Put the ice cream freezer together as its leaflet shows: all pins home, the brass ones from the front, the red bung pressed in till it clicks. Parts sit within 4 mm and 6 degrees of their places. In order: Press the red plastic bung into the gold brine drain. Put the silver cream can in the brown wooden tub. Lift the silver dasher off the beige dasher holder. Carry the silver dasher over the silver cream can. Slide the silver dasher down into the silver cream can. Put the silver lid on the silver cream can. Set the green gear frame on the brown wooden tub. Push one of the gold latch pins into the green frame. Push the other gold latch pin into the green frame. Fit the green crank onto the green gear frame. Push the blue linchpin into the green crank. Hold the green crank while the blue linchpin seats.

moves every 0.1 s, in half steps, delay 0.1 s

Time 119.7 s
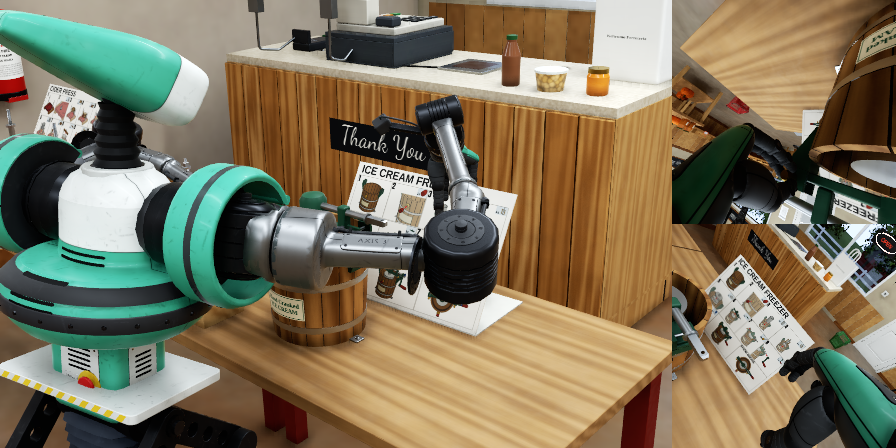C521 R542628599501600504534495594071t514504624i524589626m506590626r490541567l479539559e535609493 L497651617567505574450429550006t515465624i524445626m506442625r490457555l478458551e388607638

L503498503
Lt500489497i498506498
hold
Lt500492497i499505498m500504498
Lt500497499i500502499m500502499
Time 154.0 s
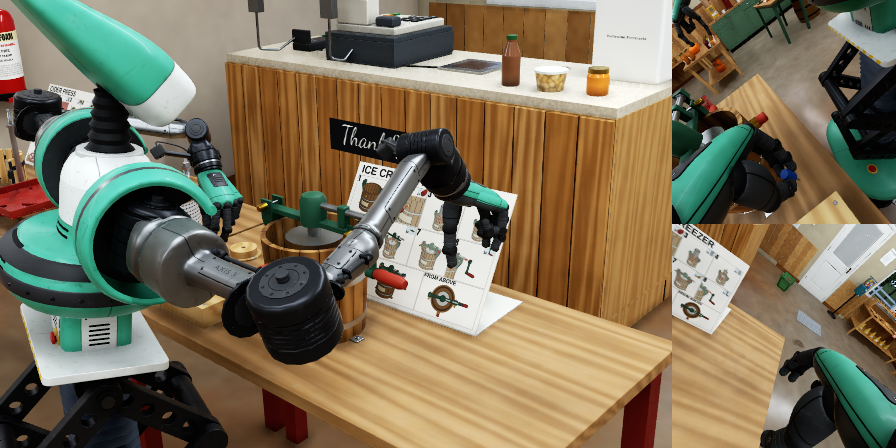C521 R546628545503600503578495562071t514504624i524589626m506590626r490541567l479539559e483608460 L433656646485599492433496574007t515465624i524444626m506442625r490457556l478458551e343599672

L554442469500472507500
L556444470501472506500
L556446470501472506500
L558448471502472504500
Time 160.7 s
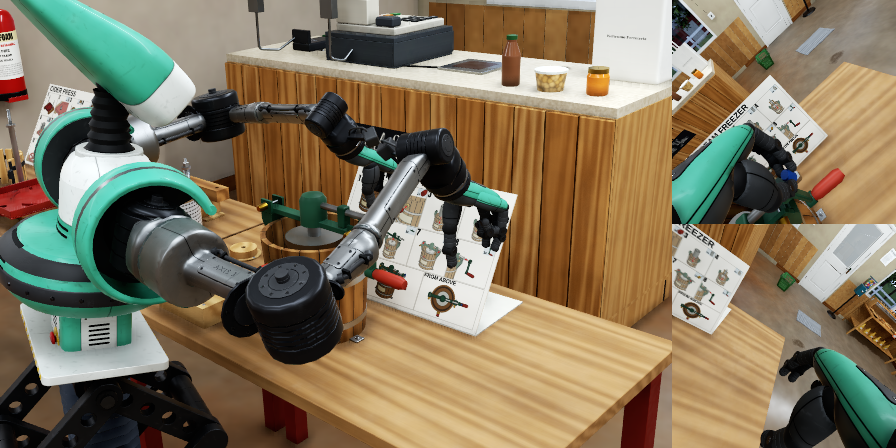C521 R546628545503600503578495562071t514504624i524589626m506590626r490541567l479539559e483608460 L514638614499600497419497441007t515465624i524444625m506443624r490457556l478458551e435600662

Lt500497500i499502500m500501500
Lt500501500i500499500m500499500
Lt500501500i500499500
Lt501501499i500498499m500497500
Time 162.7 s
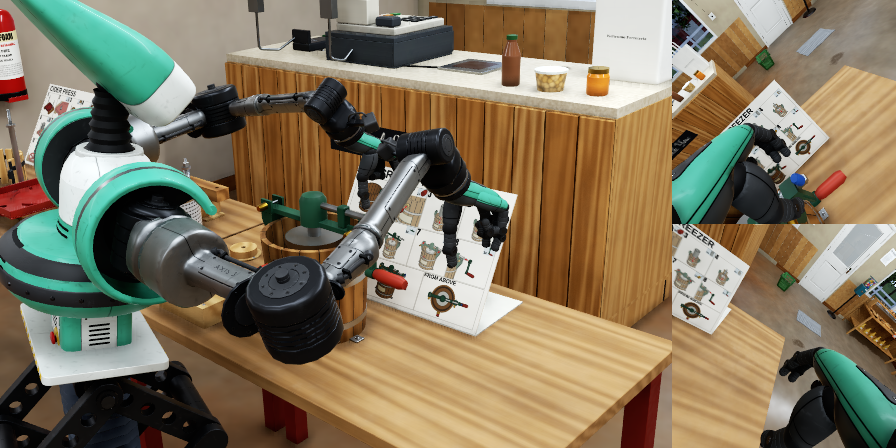C521 R546628546503600503578495562071t514504624i524589626m506590626r490541567l479539559e483608460 L514627613499600496420497441070t515496625i524410626m506411625r490460566l478461559e436597661

L494436458t500517499i500483499m500482500e519464472
L494436451t500513498i499488499m500486500e521458464
L494438451i499493499e520462463
L493448460e510458471
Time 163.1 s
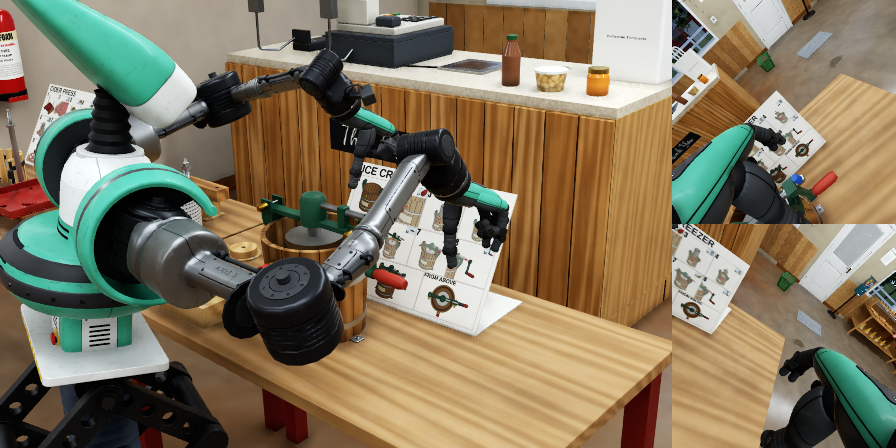C521 R546628545503600503578495562071t514504624i524589626m506590626r490541567l479539559e483609460 L513613602499600497420497441096t515511623i523395625m506394625r490460566l478461559e440588654

L494464472i500499500e500460478
L497480486e497474491
hold
hold
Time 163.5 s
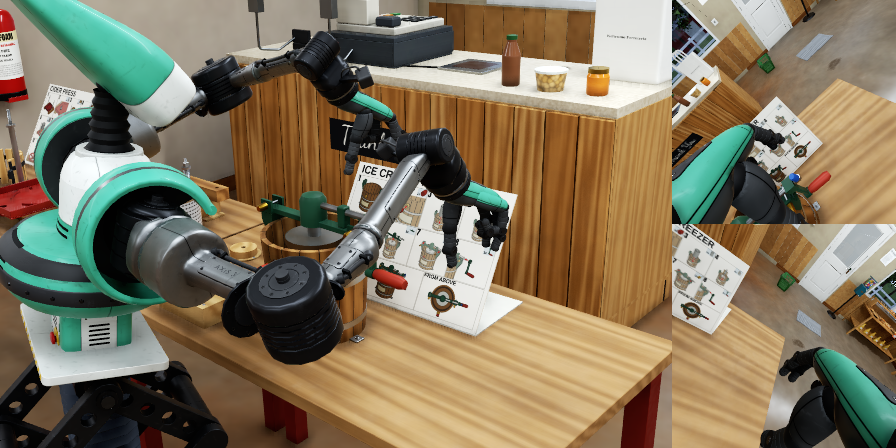C521 R546628545503600503578495562071t514504624i524589626m506590626r490541567l479539559e483608460 L512610600499600497420497441096t515512623i523395625m506394625r490460566l478461559e440582651

hold
hold
L500498500
hold
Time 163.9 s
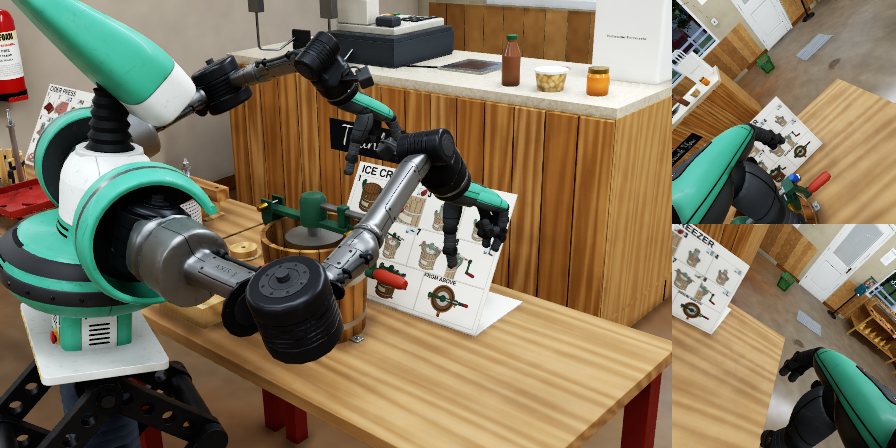C521 R546628545503600503578495562071t514504624i524589626m506590626r490541567l479539559e483608460 L512610600499600497420497441096t515512623i523396625m506394625r490460566l478461559e440583651

hold
hold
hold
hold
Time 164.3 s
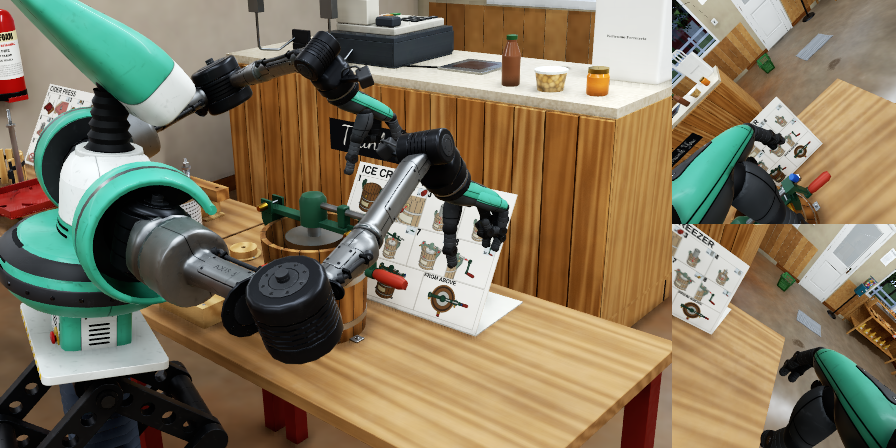C521 R546628545503600503578495562071t514504624i524589626m506590626r490541567l479539559e483608460 L512610600499600497420497441096t515512623i523396625m506394625r490460566l478461559e440583651

done
